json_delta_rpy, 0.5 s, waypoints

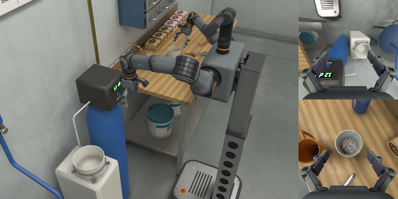R 497 -588 1019, 28 50 -82, 87 -50 0, 106. L 402 336 1193, 0 0 -100, 0 100 0, 106. Camera -183 1319 2135, 34 -69 -64, -90 -43 -1

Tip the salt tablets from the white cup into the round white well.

{"right": {"position": {"x": 24.0, "y": 38.8, "z": -66.5}}, "left": {"position": {"x": 0.2, "y": -0.2, "z": 0.0}, "rotation": {"roll": 0.0, "pitch": -0.1, "yaw": 0.0}}}
